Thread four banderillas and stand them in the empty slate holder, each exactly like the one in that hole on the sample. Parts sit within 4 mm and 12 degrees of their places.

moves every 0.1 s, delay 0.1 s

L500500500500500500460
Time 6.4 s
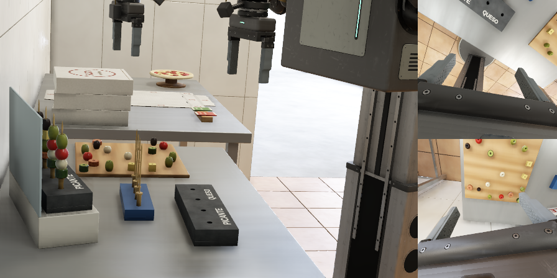C514 R449553682500600500551500414110e486456724 L524552599500600500449500586110e541449547

L499500495500499500460
L498500487500498500460
L495500474500495500460
L493500462500493500460
L491500450500491500460
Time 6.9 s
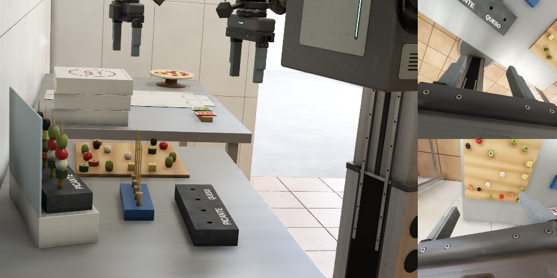C514 R449554682500600500551500414110e486456724 L523552593500600500446500584067e541450544

L491500443500490500460
L492500439500490500500
L494500438500489500500
L498500438500489500500e526501457
L501500438500489500500
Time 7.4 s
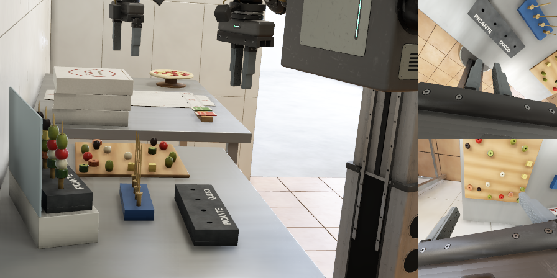C514 R449553682500600500551500414110e486456724 L519552565500600501432500574020e549451522

L506499438499489500500
L509499438499489500500
L515499440499489500500
L521500442500489500500
L529500446500489500500e545503466
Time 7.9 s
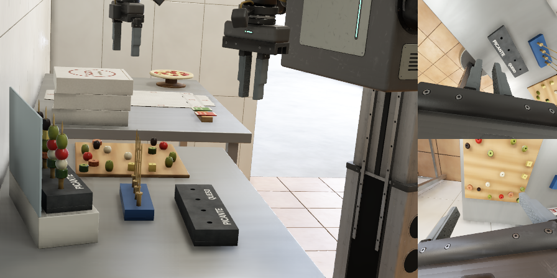C514 R449553682500600500551500414110e486456724 L523552536500600500420500560020e564453502

L535500450499489500500e548502469
R501499500 L539500456499489500500e549509468
L539499462499490500500e548515468
L533500470500492500500
L525500479500494500500
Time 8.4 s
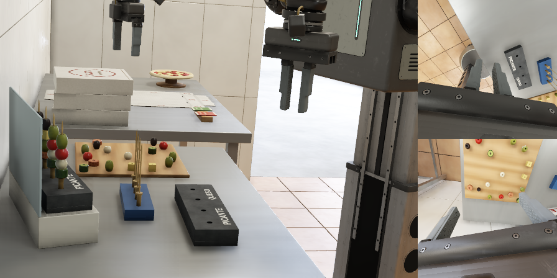C514 R450553682500600500551500414110e486456724 L540552514500600500411500545020e587457486

L515500488
hold
hold
hold
hold
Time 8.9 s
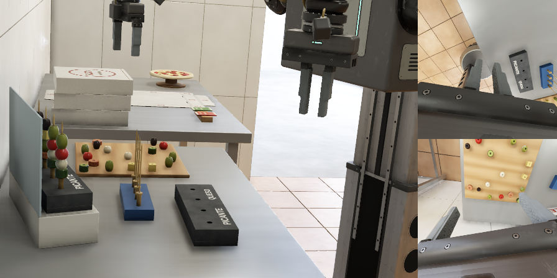C514 R450553682500600500551500414110e486456724 L546552510500600500409500542020e596460482

hold
R500500500
R499500503500498501500
R498500506499497501500 L500500500
R498500510498495501500
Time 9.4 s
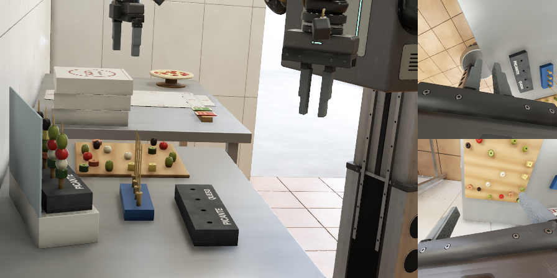C514 R449553682499600500552500415110e486456724 L546552510500600500409500542020e596459482

R498500512498493502500e508502512
R497501515498491502500e510502514
R497501516497489503500e512503516
R497503519497487503500e514507520
R497504520496485504500e515509522
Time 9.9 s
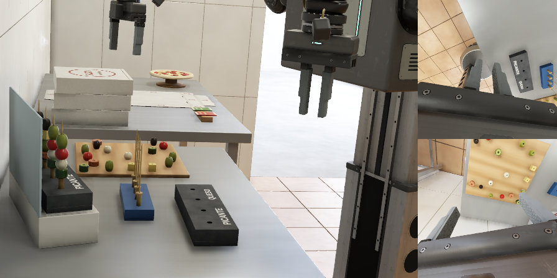C514 R448554689496600495563499422110e490457731 L546552510500600500409500542020e596460482

R498507521496483505500e516512524
R498509521496481505500
R500512520496480506500
R500514517496477506500
R500518514496475507500
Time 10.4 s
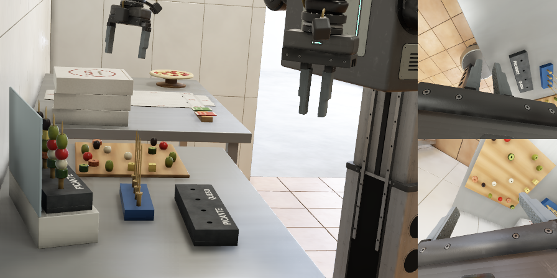C514 R447558699491599486583500445110e498464742 L546552510500600500409500542020e596460482

R501521511496473508500e513528522
R502524507495472509500e512533522
R502526501495469510500e509536519
R501528496496467510500e505536516
R501530490497465512500e502538512
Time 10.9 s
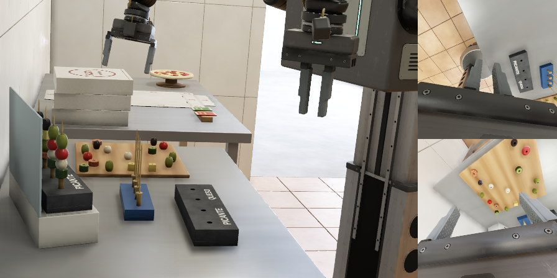C514 R448569702487595473599510488110e504477753 L546552510500600500409500542020e596459482

R500530484497464513500e499539509
R500530478497463514500e496537505
R499528473497462515500e492536501
R499527469498461517500e489535497
R497525465499460518500e485531494
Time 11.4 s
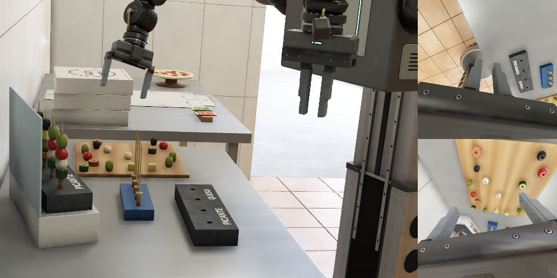C514 R448583693486591460583532545110e503495757 L546552510500600500409500542020e596460482

R497522462500459519500e483528489
R497519461501459520500e481526488
R496516460501459521500e481524487
R496513461501461521500e479520485
R495510462502461522500e477512482
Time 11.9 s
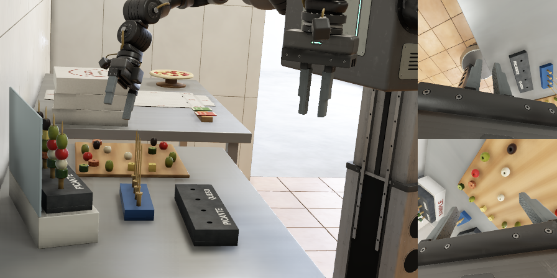C514 R446593675488587452524550583110e495509752 L546552510500600500409500542020e596459482

R494507464503462522500e477506481
R493504467504463522500e477501480
R493502470505465521500e479502480
R493500473505468520500e481497482
R493500476505470519500e482495482
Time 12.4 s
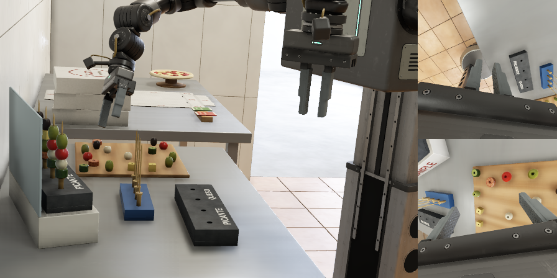C514 R443595658488585449455541579110e484513742 L546552510500600500409500542020e596459482

R492498480505471518500e484494483
R493497483505473517500e485493483
R493497486505476516500e487492485
R493497488505480514500e489492487
R493496491505483512500e491493489
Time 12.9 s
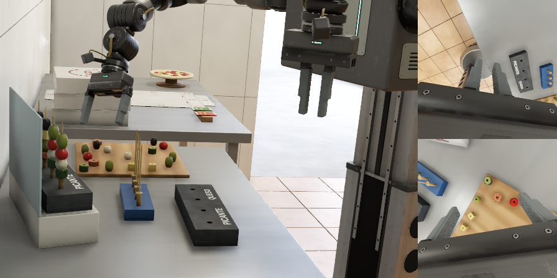C514 R439595649486586451416516552110e476510734 L546552510500600500409500542020e596459482

R494496493504486510500e492493490
R495497495503489508500e495493494
R497498497502492506500
R498498498502495504500
hold
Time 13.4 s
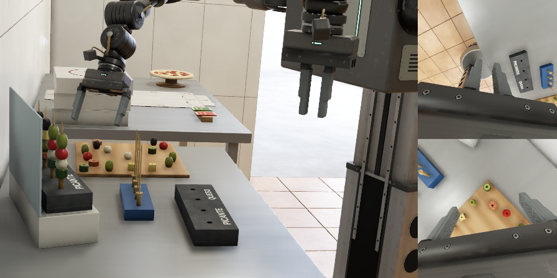C514 R437593647483586453406501535110e473507730 L546552510500600500409500542020e596460482

R500500499500499500500
R500500500
hold
hold
R500506500500500500460
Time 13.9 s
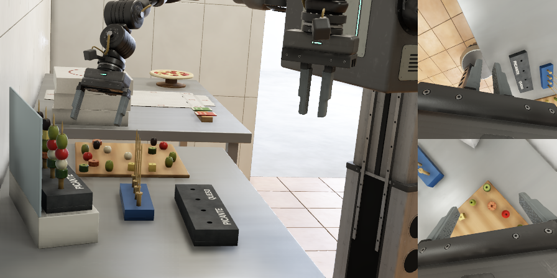C514 R436593646483587453406500533110e473506730 L546552510500600500409500542020e596460482

R500514500500500500460
R500521500500500500460
R500522500500500500460
R500523500500500500460
R501523500500500500467
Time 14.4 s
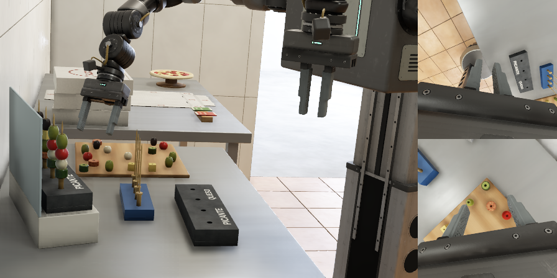C514 R436601646484587453406500533065e472509728 L546552510500600500409500542020e596460482

R501521500
R500518500
R500511500
R500505501
hold
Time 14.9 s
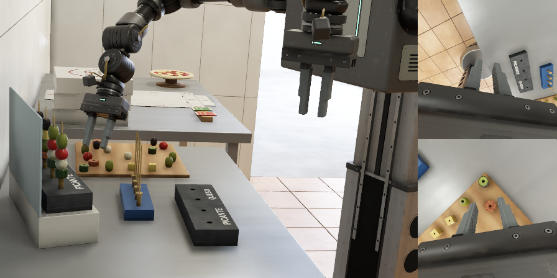C514 R436609646484587453406500533037e471514726 L545552510500600500409500542020e596460482

hold
R500505499
R499511498
R499519499
R499522500500500501497e496509491
R500521500
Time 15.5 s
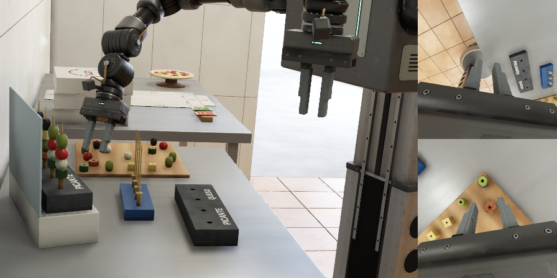C514 R436613646484587453406500533037e470516724 L546552510500600500409500542020e596460482

R500516500
R501510500500500500497
hold
hold
R500500500500500500497
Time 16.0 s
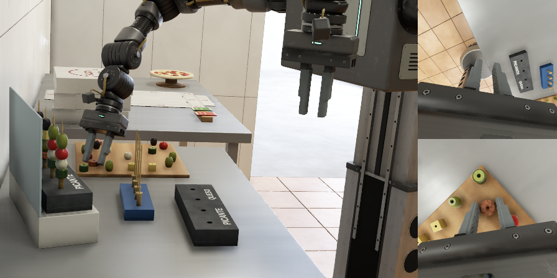C514 R436620646483587453406500533032e469519722 L546552510500600500409500542020e596459482

hold
R500500500500500500497
hold
R500499500500500500497
hold
R500499500500500500497
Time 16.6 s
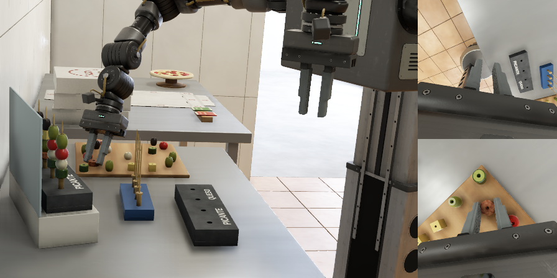C514 R436620646483587453406500533025e469519722 L546552510500600500409500542020e596459482

hold
R500500500500500500497
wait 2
R500493500
R501485500
R502473497
R505465493
R511460484
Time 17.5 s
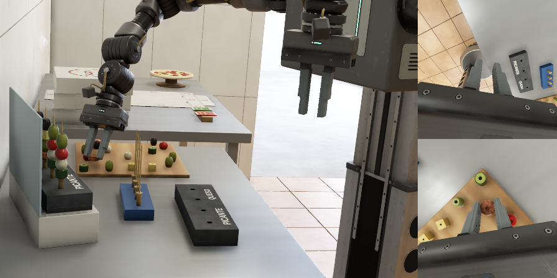C514 R436615646483587453406500533025e470516724 L545552510500600500409500542020e596459482

R518459477
R522459470
R524460469e491480488
R524460467
R525461467
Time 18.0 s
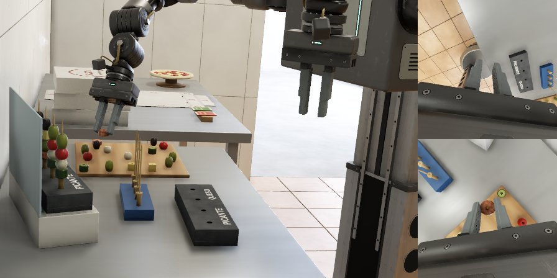C514 R444595635483586453406500533025e468508723 L546552510500600500409500542020e596460482

R526466464
R528472463
R528481462
R526489466
R520495473
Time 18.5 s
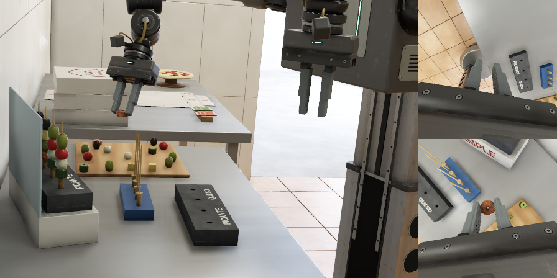C514 R457580618483587453406500533025e462500709 L546552510500600500409500542020e596460482

R514498481
R508499490e496495485
hold
R500500500
hold
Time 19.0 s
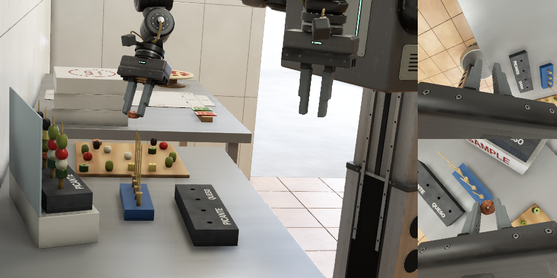C514 R463579610483587453406500533025e459497699 L546552510500600500409500542020e596459482

hold
R502500493
R504500485
R507500476
R508501472
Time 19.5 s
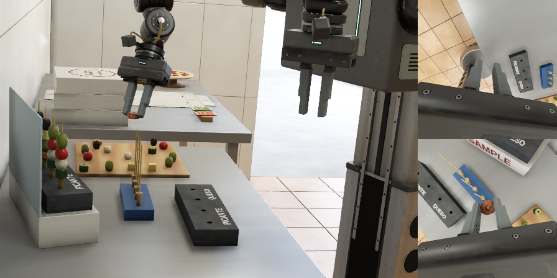C514 R463579608483586453406500533025e458498696 L546552510500600500409500542020e596460482

R507505475
R505509484
R502512494
R501515499
R500520501
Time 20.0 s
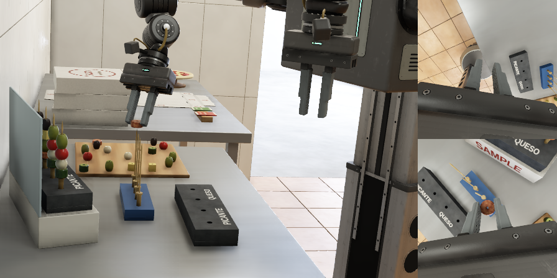C514 R466582598483587453406500533025e456499685 L546553509500600500409500542020e596460482

R500527500
R500533500e500522498
R500538500
R500540501
R500538501
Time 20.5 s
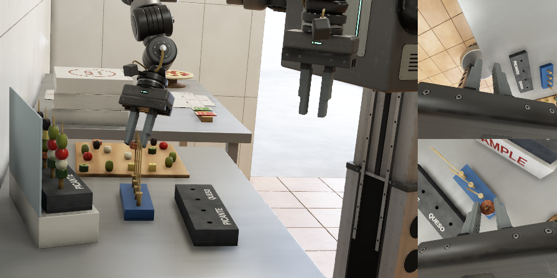C514 R466596598483587453406500533025e456509684 L546552510500600500409500542020e596460482

R500531501
R500522500
R501512500
hold
R500500500
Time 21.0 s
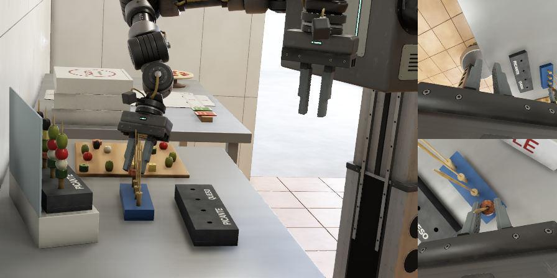C514 R466609598483587453406500533025e457520684 L545552510500600500409500542020e596460482

hold
hold
hold
R501500500500500500512
hold
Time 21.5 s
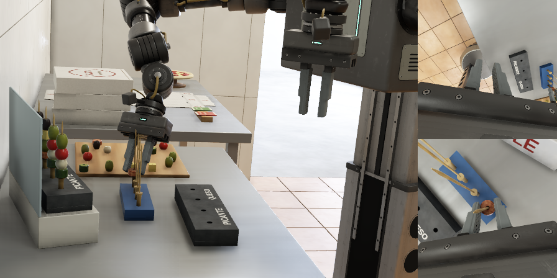C514 R466609598483587453406500533025e457520684 L546552510500600500409500542020e596460482

hold
hold
R500499501
R502495506
R504491513
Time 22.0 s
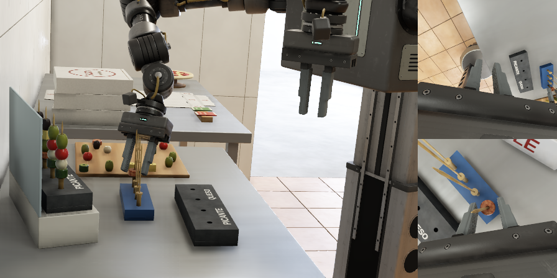C514 R466609598483587453406500533037e457520684 L546552510500600500409500542020e596460482

R504486524
R501484534500501500497
R491488541e508487544
R479495545500500500497e512489550
R469501546
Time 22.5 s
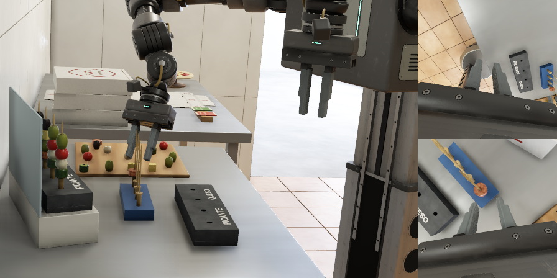C514 R467604610483587453406500534034e458516697 L546552510500600500409500542020e596460482

R465505548
R467510544
R470513539
R478514529
R485511520
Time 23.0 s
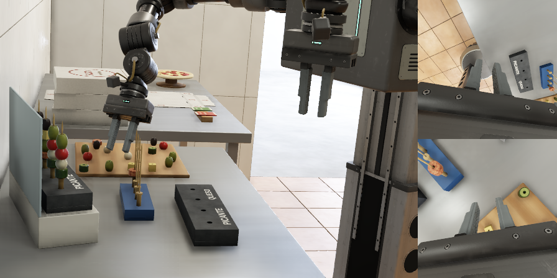C514 R452607631483587453406500534031e466514718 L546552510500600500409500542020e596460482

R493507510
hold
hold
hold
R499505499
R498511498
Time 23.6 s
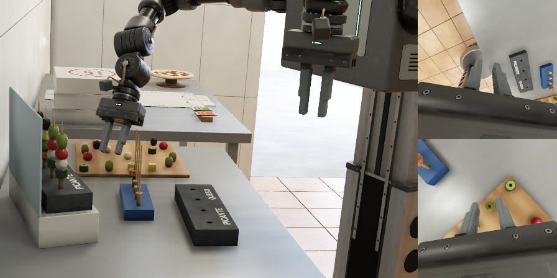C514 R448610637483586453406500534031e468515722 L546552510500600500409500542020e596460482

R499518498
R500521499500500500497e496508490
R500520500e497508492
R500516500
R501510500
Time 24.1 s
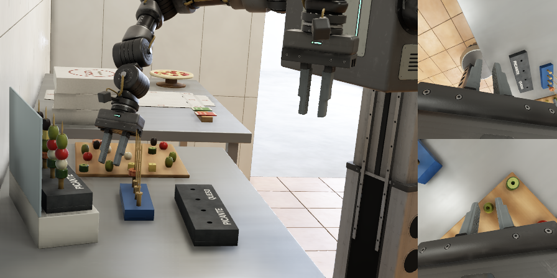C514 R447617636483587453406500534028e467519718 L545552510500600500409500542020e596460482

hold
hold
R500499500500500500497
hold
R500499500500500500497
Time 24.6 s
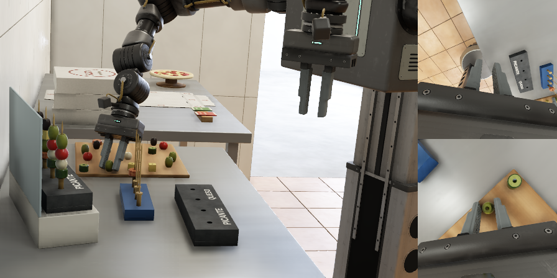C514 R447620636483587453406500534025e467520718 L546552510500600500409500542020e596460482

R500500500
R500500500500500500497
hold
R500500500500500500497
hold
R500500500500500500497
R500500500500500500497
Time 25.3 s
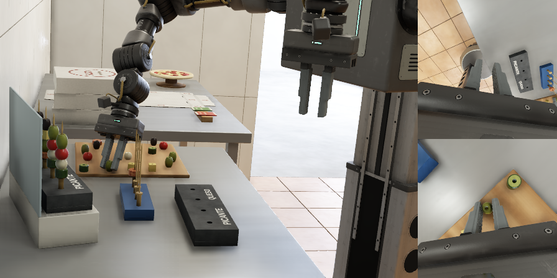C514 R447620636483587453406500534018e467520718 L546552510500600500409500542020e596460482

R500500500500500500497
R500500500500500500497
R500500500500500500497
R500500500500500500497
R500496500
R500490500500500500497
R501479499
R502469497
R504459491
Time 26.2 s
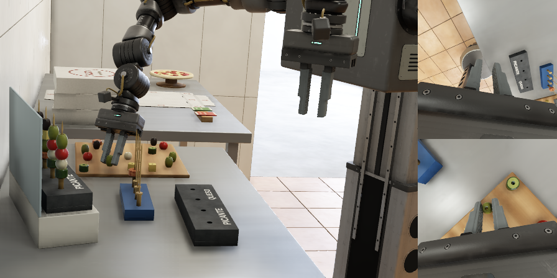C514 R447615636483586453406500534018e467519719 L545552510500600500409500542020e596460482

R509455485
R513452479
R515452475e491474487
R515453472
R517456470
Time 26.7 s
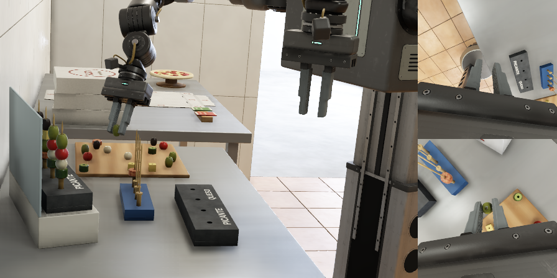C514 R452593628483586453406500534018e466509718 L546552510500600500409500542020e596460482

R519463467
R520475466
R519486469
R515494476
R509498485
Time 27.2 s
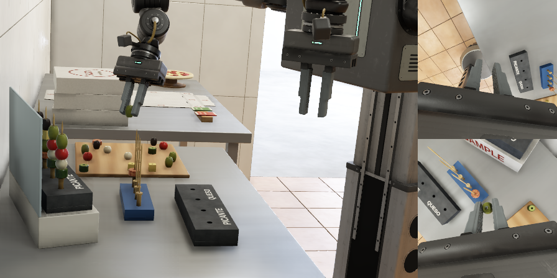C514 R461580613483587453406500534018e460499704 L546552510500600500409500542020e596460482

R504500493
hold
hold
hold
R502500494
